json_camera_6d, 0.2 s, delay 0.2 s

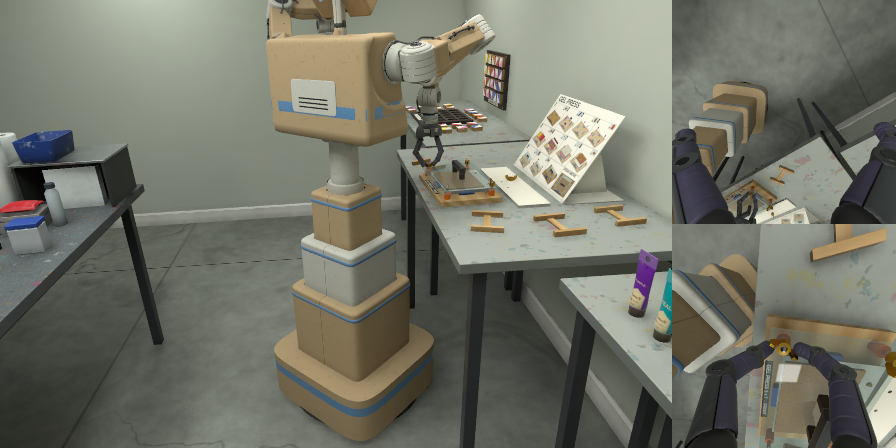R 336 -223 1775, 6 91 40, 99 -12 12, 22, tips 0 -19 146, 0 19 146. L -29 -605 2102, 6 92 40, 54 -36 76, 126, tips 0 101 127, 0 -103 129. Base. Camera 1412, -6 -92 -40
{"right": {"position": [0.336, -0.223, 1.775], "rotation": [-0.161, -0.386, 0.908, 0.985, -0.119, 0.124], "gripper": 0.022, "thumb": [0.000, -0.019, 0.146], "index": [0.000, 0.019, 0.146]}, "left": {"position": [-0.029, -0.605, 2.102], "rotation": [-0.840, -0.169, 0.516, 0.540, -0.364, 0.759], "gripper": 0.126, "thumb": [0.000, 0.101, 0.127], "index": [0.000, -0.103, 0.129]}, "base": [0.000, 0.000, 0.000]}

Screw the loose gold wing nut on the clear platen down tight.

{"right": {"position": [0.336, -0.222, 1.775], "rotation": [-0.161, -0.385, 0.909, 0.985, -0.119, 0.124], "gripper": 0.002, "thumb": [0.000, -0.013, 0.144], "index": [0.000, 0.010, 0.144]}, "left": {"position": [-0.029, -0.605, 2.102], "rotation": [-0.840, -0.170, 0.515, 0.540, -0.363, 0.760], "gripper": 0.126, "thumb": [0.000, 0.102, 0.126], "index": [0.000, -0.103, 0.129]}, "base": [0.000, 0.000, 0.000]}
